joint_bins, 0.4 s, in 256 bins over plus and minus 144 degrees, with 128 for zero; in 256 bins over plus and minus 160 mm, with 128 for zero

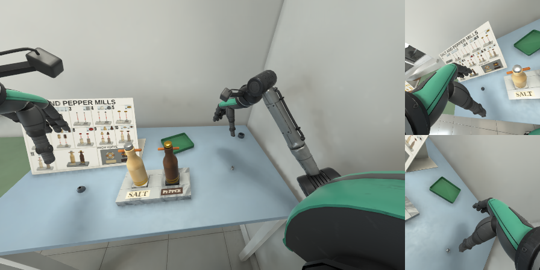R joints 29 48 6 119 48 -99 17, 481 -349 216, 1 0 -100, 100 0 1, 96, tips 15 -12 123, 21 106 124, 4 106 125, -13 107 122, -28 104 102. L joints 84 44 -53 117 59 -103 59, 488 127 297, 1 0 -100, -100 0 -1, 96, tips 15 12 123, 21 -106 124, 4 -106 125, -13 -107 122, -28 -104 102. Torso joints 259. Base. Head -29 31. Camera 126 -43 507, 69 -41 -60, -47 -88 5

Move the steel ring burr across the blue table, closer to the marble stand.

128 128 128 128 128 128 128 255 128 128 128 128 128 128 128 128 128 128 128 128 128 128 128 128 128 128 128 128 128 128 255 128 128 128 128 128 128 128 128 128 128 128 128 128 128 128 128 180 166 126 128 128
